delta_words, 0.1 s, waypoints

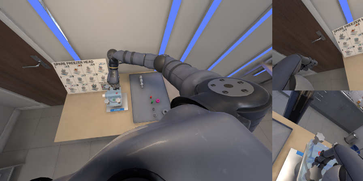R -141 596 354, 0 100 0, -11 0 -99, 27, tips 15 25 125, 24 67 126, 6 68 126, -9 40 65, -21 39 59. L -568 256 39, 0 100 0, 48 0 -88, 96, tips 15 12 123, 21 -106 124, 4 -106 125, -13 -107 122, -28 -104 102. Base. Head -29 62. Camera 792, 0 89 46, 100 0 0

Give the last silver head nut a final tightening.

R right 1 up 1 close 15t501510497i499496498m500498498r500500500l501500499 L left 1 B500500500 E504499
